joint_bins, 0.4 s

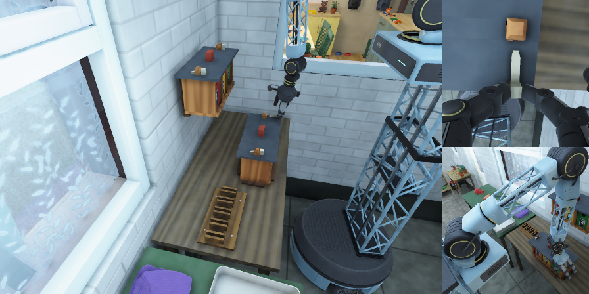R joints 24 64 2 125 11 -17 62, 497 -193 222, 12 -8 -99, -11 -99 7, 8, tips 0 -16 175, 30 96 176, 0 15 177, -30 98 175. Torso joints 935. Base. Camera 675 1053 923, 9 -79 -61, -99 -12 0

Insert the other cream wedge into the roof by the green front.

127 130 128 126 130 128 129 0 128 121 132 128 126 129 128 138 136 128 124 129 128 128 128 128
